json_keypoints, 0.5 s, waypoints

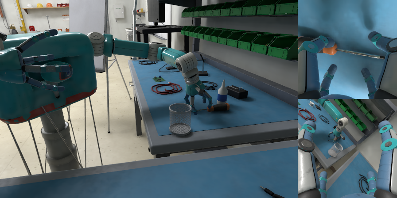R 383 -122 314, 29 96 -7, 95 -29 -5, 126, tips 0 -73 123, 72 0 123, 0 72 123, -72 0 123. L 571 395 32, 25 24 -94, 0 -97 -25, 79, tips 0 54 121, 38 0 123, 0 -39 123, -50 0 122. Camera 874 -383 411, -56 73 -39, 80 59 -4
{"right": {"points": [347.9, -237.0, 322.3, 312.8, -101.1, 317.8, 452.3, -143.7, 309.8], "thumb": [0.0, -72.5, 123.2], "index": [72.4, 0.0, 123.3], "middle": [0.0, 72.4, 123.3], "ring": [-72.4, 0.0, 123.3]}, "left": {"points": [541.8, 366.8, 144.8, 571.3, 347.5, 19.9, 571.2, 443.5, 44.3], "thumb": [0.0, 53.8, 121.2], "index": [38.4, 0.0, 123.1], "middle": [0.0, -38.6, 123.2], "ring": [-49.9, 0.0, 121.5]}}

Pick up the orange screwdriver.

{"right": {"points": [347.9, -237.2, 322.3, 312.7, -101.2, 317.8, 452.2, -143.9, 310.0]}, "left": {"points": [568.7, 392.5, 180.5, 598.3, 377.6, 56.6, 598.2, 465.2, 79.0], "thumb": [0.0, 42.8, 122.9], "index": [41.3, 0.0, 123.1], "middle": [0.0, -41.6, 123.0], "ring": [-42.4, 0.0, 123.1]}}
